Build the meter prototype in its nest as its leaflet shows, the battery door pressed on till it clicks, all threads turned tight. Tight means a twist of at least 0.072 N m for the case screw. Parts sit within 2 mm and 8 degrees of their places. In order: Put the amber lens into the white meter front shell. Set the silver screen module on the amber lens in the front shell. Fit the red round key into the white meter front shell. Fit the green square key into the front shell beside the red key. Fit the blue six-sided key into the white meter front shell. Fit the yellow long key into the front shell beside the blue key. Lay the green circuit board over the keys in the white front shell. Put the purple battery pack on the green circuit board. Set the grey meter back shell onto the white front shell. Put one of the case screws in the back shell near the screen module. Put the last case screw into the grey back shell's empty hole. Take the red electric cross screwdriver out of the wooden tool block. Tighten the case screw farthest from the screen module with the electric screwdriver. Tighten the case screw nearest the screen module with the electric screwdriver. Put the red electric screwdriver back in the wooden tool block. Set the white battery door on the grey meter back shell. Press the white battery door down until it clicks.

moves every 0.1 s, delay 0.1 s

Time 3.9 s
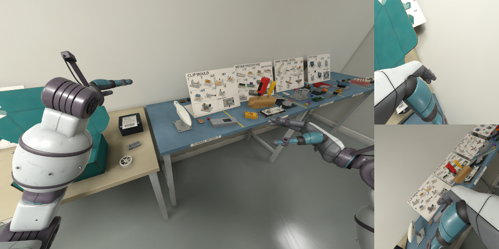C538 R586579343411519541542502591119t521486652i530630654m506630655e619643207 L425550382540516590588466467119t521513652i530370654m506370654e384623271

hold
R500498500e504495498 L500498500e509503502
R500492500e512485494 L500492500e526508505
R500485500e517475491 L501484499e540507507
R501479500501500500500e517468491 L502478499501500500500e544500507
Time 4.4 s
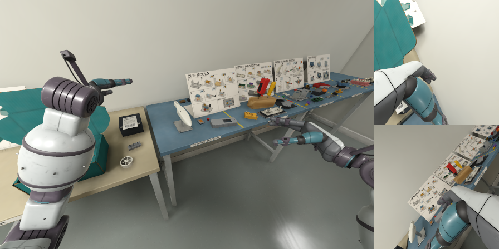C538 R586578343411519541542502591119t521486652i530630654m506630655e624640206 L425549383540516590588466467119t521513652i530370654m506370654e393628274

R501473500e516465493 L501472499e545493509
R500470499e516464495 L500469500e543487511
R499470499e513466496 L500470500e537483509
R500475500e508470496 L501474500e530482503
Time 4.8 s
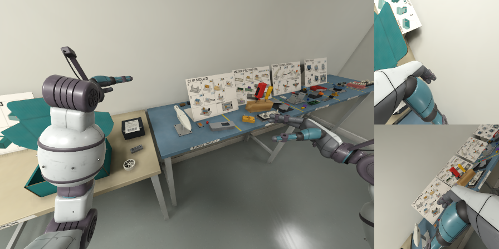C538 R586576346411518541542501591119t521486652i530630654m506630655e630636207 L425547386540515590588467467119t521513652i530370654m506370654e410633281

R500476500501500500500e505472496 L500476500e526481499
R500476500e504472496 L500477500e525480498
R500476499e504472496 L500476499501500500500e525479497
R500477500e504472496 L501476499e525479496
